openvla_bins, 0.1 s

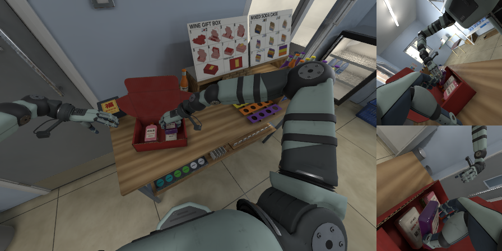R -83 4 597, -15 44 89, -98 4 -18, 52, tips 12 7 105, 17 73 105, 3 70 105, -10 64 102. L -336 12 513, 34 54 77, -93 30 21, 81, tips 13 11 103, 18 -89 104, 3 -90 105, -10 -90 102. Base. Camera 1367, 0 -62 -79

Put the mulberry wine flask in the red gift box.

128 135 137 128 128 128 114 129 137 124 128 122 126 128 125 127 128 127 128 128 128 128 128 128 128 255 128 128 128 128 128 128 128 128 128 128 128 128 128 128 128
